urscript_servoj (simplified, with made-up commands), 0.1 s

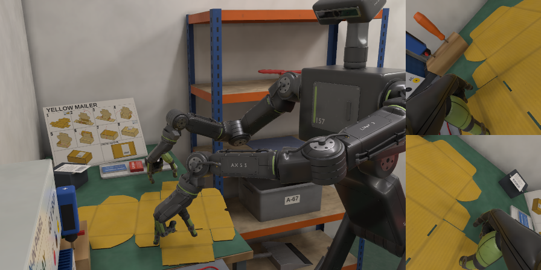R joints 15 47 2 99 36 -90 27, 454 -457 54, -20 8 -98, 89 -41 -21, 48, tips 16 4 124, 15 89 126, 6 44 74, -10 40 66, -21 39 60. L joints 72 -4 -84 50 55 -59 35, 594 -97 35, -11 6 -99, -90 42 13, 63, tips 15 8 124, 15 -97 126, 6 -43 74, -10 -40 66, -22 -39 60. Torso joints 456. Base. Camera 964 691 556, -49 -83 -27, -86 52 -3
right: servoj([0.2566, 0.8195, 0.0394, 1.7216, 0.6321, -1.5789, 0.4799])
right: rq_move(129)
right: set_thumb([0.016, 0.004, 0.124])
right: set_index([0.015, 0.089, 0.126])
right: set_middle([0.006, 0.044, 0.074])
right: set_ring([-0.010, 0.040, 0.066])
right: set_little([-0.021, 0.039, 0.060])
left: servoj([1.2631, -0.0705, -1.4735, 0.8794, 0.9633, -1.0212, 0.6129])
left: rq_move(88)
left: set_thumb([0.015, 0.008, 0.124])
left: set_index([0.015, -0.097, 0.126])
left: set_middle([0.006, -0.043, 0.074])
left: set_ring([-0.010, -0.040, 0.066])
left: set_little([-0.022, -0.039, 0.060])
set_torso([0.456])
set_base([0.000, 0.000, 0.0000])

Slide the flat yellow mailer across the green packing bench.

right: servoj([0.2476, 0.8148, 0.0386, 1.7195, 0.6273, -1.5680, 0.4803])
right: rq_move(141)
right: set_thumb([0.016, 0.008, 0.124])
right: set_index([0.015, 0.086, 0.126])
right: set_middle([0.006, 0.043, 0.074])
right: set_ring([-0.011, 0.040, 0.066])
right: set_little([-0.021, 0.040, 0.060])
left: servoj([1.2542, -0.0741, -1.4755, 0.8683, 0.9578, -1.0113, 0.6100])
left: rq_move(87)
left: set_thumb([0.015, 0.008, 0.125])
left: set_index([0.015, -0.101, 0.125])
left: set_middle([0.006, -0.044, 0.074])
left: set_little([-0.021, -0.039, 0.060])
set_base([0.000, 0.000, 0.0002])
